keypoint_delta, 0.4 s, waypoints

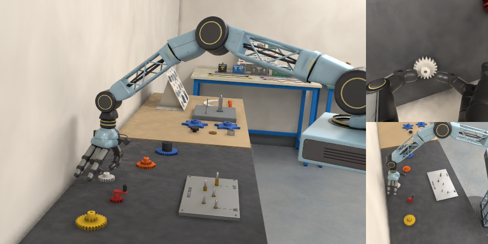R -261 627 1658, -2 100 -3, -52 -3 -86, 37, tips 0 -32 158, 30 125 157, 0 28 160, -30 125 157. Base. Camera 1521, 1 24 97, 100 -6 0

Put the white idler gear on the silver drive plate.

R501517500487498482510500521t500511500i500500500m500490500r500500500 B500500500
